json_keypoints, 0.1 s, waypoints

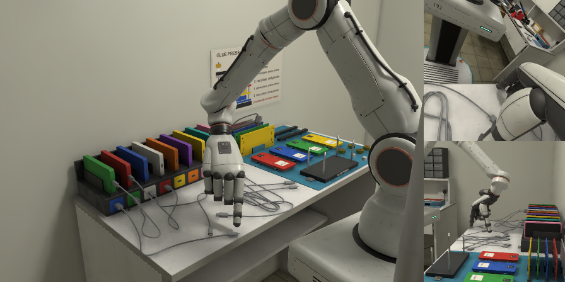R 471 112 36, 0 -2 -100, -87 49 0, 92, tips 22 -9 177, 22 147 177, 9 62 106, -14 57 94, -30 55 84. Base. Camera -317 684 572, 79 -51 -34, -55 -84 -2
{"arm": {"points": [471.1, 113.6, 155.9, 519.6, 84.2, 36.2, 421.6, 138.9, 35.7], "thumb": [21.8, -9.1, 177.1], "index": [21.8, 147.0, 176.7], "middle": [8.7, 61.8, 105.6], "ring": [-13.9, 56.8, 93.6], "little": [-30.3, 55.2, 84.4]}, "base": [0.0, 0.0, 0.000]}

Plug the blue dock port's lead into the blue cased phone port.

{"arm": {"points": [468.0, 126.0, 181.3, 540.6, 117.2, 69.9, 427.5, 137.8, 54.9], "thumb": [22.0, -15.5, 175.5], "index": [21.9, 147.8, 176.6], "middle": [9.2, 61.7, 105.2], "ring": [-14.0, 57.2, 92.8], "little": [-29.5, 55.3, 84.0]}, "base": [0.6, -0.7, 0.000]}
